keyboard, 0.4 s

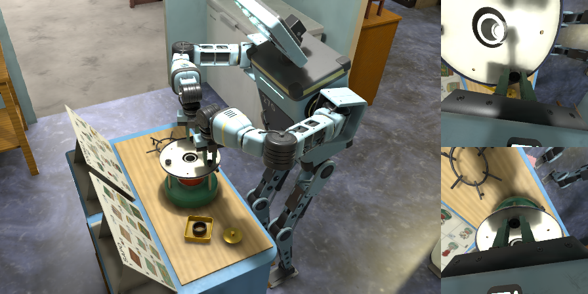R -91 1034 1295, 0 100 0, 100 0 4, 23. L -18 1034 1154, 1 100 0, 96 -1 28, 22. Base. Camera 1247, 1 64 77, 100 -2 0

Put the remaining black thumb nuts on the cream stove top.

R> f6 x23 L> f6 x22
